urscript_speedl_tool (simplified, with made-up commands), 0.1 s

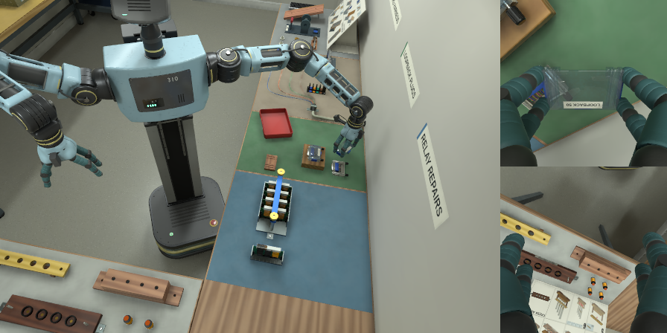R -462 720 534, 0 100 0, 95 0 31, 112, tips 19 -66 131, 19 66 131, -19 66 131, -19 -66 131. L 445 988 904, 0 100 0, 72 0 69, 69, tips 18 42 131, 19 -44 131, -19 -43 131, -19 42 131. Base. Camera 1051, 3 78 62, 100 -4 0

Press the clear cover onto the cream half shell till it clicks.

right: speedl(in_tool([0.003, 0.000, -0.001, 0.00, 0.00, 0.00]), a=5)
right: rq_move(0)
right: set_thumb([0.000, 0.000, 0.000])
right: set_index([0.000, 0.000, 0.000])
right: set_middle([0.000, 0.000, 0.000])
right: set_ring([0.000, 0.000, 0.000])
left: speedl(in_tool([-0.027, -0.156, 0.021, 0.02, -0.02, -1.31]), a=5)
left: rq_move(131)
left: set_thumb([0.000, 0.000, 0.000])
left: set_index([0.000, 0.000, 0.000])
left: set_middle([0.000, 0.000, 0.000])
left: set_ring([0.000, 0.000, 0.000])
set_base([0.000, 0.000, 0.00])
